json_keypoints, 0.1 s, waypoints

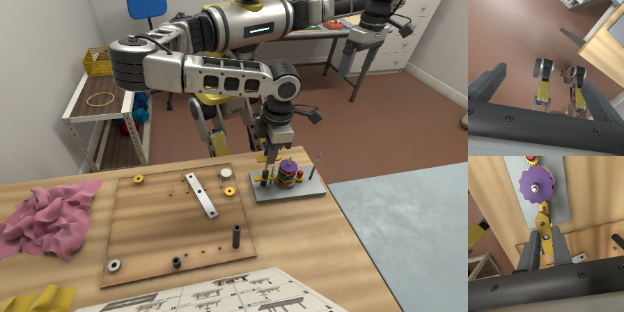R 429 -184 135, 0 0 -100, 92 -40 0, 17. L 362 178 256, 0 0 -100, 0 -100 0, 110. Base. Camera 741 -510 571, -59 40 -71, 54 84 2
{"right": {"points": [429.0, -183.5, 255.3, 411.7, -176.4, 135.3, 446.0, -191.3, 135.3]}, "left": {"points": [362.4, 177.8, 375.6, 362.5, 112.7, 255.7, 362.3, 242.7, 255.6]}, "base": [0.0, 0.0, 0.000]}

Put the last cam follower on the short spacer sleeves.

{"right": {"points": [429.0, -183.8, 213.5, 419.7, -179.7, 93.5, 438.0, -188.0, 93.5]}, "base": [0.0, 0.1, 0.000]}
